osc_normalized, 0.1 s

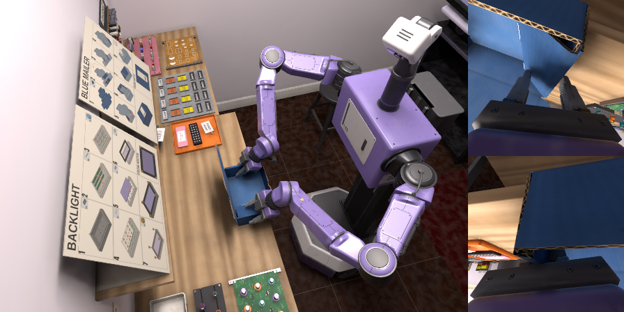R 539 -111 26, 55 -10 -83, 0 99 -12, 18. L 542 107 63, 58 -17 -80, 0 98 -21, 55. Base. Camera 661 615 1184, -8 -57 -82, -97 23 -6

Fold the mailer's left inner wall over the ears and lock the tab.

[0.000, 0.000, 0.000, 0.000, 0.000, 0.000, 0.74, 0.001, 0.004, -0.041, 0.101, 0.000, -0.001, 0.01, 0.000, 0.000, 0.000]
